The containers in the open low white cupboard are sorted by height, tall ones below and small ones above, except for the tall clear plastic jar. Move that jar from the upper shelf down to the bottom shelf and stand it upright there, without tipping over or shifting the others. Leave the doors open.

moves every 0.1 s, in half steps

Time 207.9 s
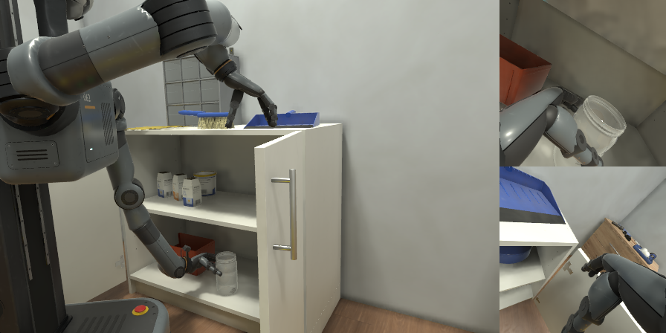C510 R499508476499600500600501510096t517487622i529606623m506607625r482607621e474465383 L464658566591541495495500400096t517511622i529397624m506396625r483400621e398563512

Lt500503499r499492499
L496500500t500505498i501494497m500495498r499493498
L489500500t500510495i501492495m500491495r499490495
L476500500i501493496
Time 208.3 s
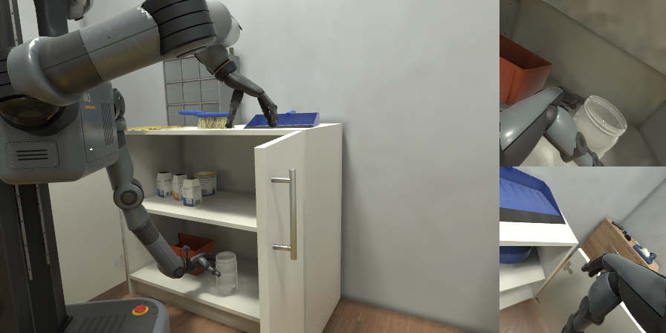C510 R499508476499600500600501510096t517487622i529606623m506607625r482607621e474465383 L463658566591541495495500400096t517518620i529392623m506388622r482388618e397563511

L461498500t500505497i501494496
L443500500i501494496
L431500498499500498500i501494496
L424500493i501495496
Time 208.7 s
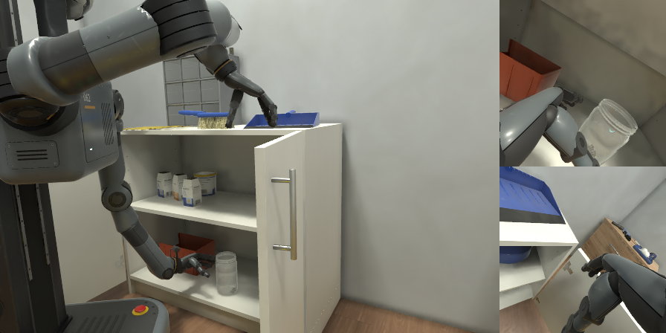C510 R499508476499600500600501510096t517487622i529606623m506607625r482607621e474465383 L452658566591540496495500400096t517522617i530389621m506383619r481383615e387563509

L420500488500500496500
L421500485
L428500487501500497500
L445500485500502496500
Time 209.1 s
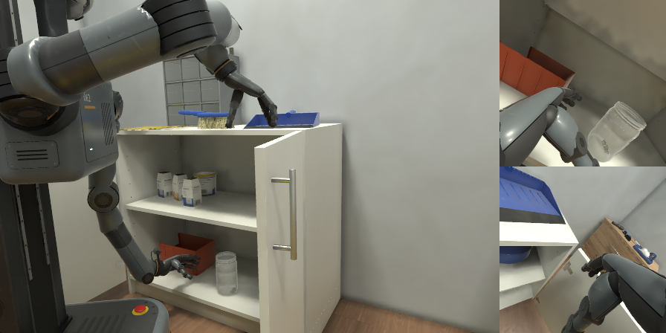C510 R499508476499600500600501510096t517487622i529606623m506607625r482607621e474465383 L435658563592539496495500400096t517522617i530385618m506383619r481383615e377563507

L463500491
L479498497
hold
L500500500
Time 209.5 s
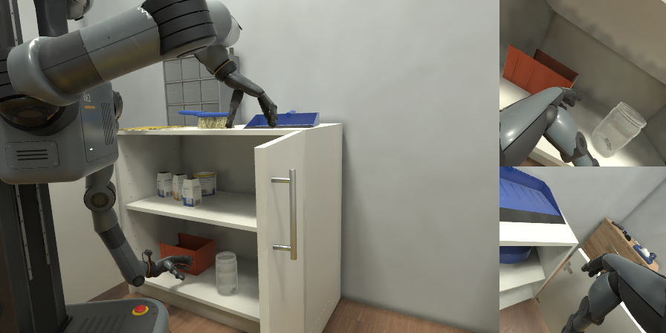C510 R499508476499600500600501510096t517487622i529606623m506607625r482607621e474465383 L430658562593537495494500400096t517522617i530385618m506383619r481383615e375562507

hold
L500500500
hold
hold
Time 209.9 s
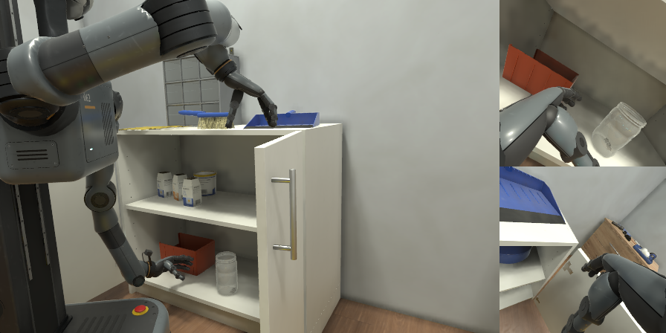C510 R499508476499600500600501510096t517487622i529606623m506607625r482607621e474465383 L430658562593537495494500400096t517522617i530385618m506383619r481383615e376562508

hold
hold
hold
hold
